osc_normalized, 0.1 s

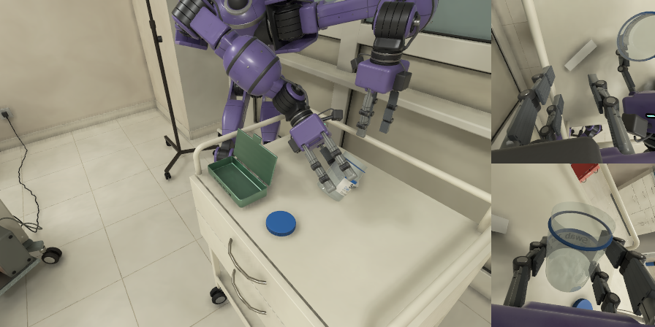R 696 360 807, 60 58 -55, 77 -25 58, 69. L 562 428 885, 0 0 -100, 77 -64 0, 50. Camera 1271 258 1259, -79 -18 -59, -20 98 -4

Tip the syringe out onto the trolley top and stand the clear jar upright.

[0.052, 0.021, -0.014, 0.172, 0.058, -0.180, 0.08, 0.000, 0.000, 0.000, 0.000, 0.000, 0.000, 0.22]
